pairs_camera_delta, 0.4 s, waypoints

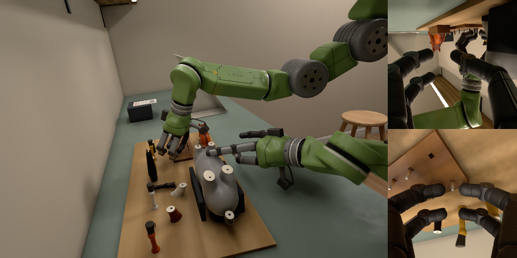R -70 76 705, -22 84 49, -35 40 -85, 15, tips 18 -15 131, 18 16 130, -18 15 130, -18 -15 130. L 111 45 589, -60 -2 80, -77 26 -58, 21, tips 18 4 145, 18 -33 147, -18 -33 146, -18 106 126. Base. Camera 359, -12 -92 -38

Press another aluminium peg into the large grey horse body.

R: position x=-2 y=+1 z=+0 grip=-10 thumb thumb_x=+0 thumb_y=+5 thumb_z=+0 index index_x=+0 index_y=-5 index_z=+0 middle middle_x=+0 middle_y=-5 middle_z=+0 ring ring_x=+0 ring_y=+5 ring_z=+0 | L: position x=+4 y=+12 z=+4 rotation rx=+2.3 ry=+0.9 rz=-3.5 grip=+1 thumb thumb_x=+0 thumb_y=+0 thumb_z=+0 index index_x=+0 index_y=+0 index_z=+0 middle middle_x=+0 middle_y=+0 middle_z=+0 ring ring_x=+0 ring_y=+1 ring_z=-1 | base forward=+0 left=+0 turn_left=+0.0
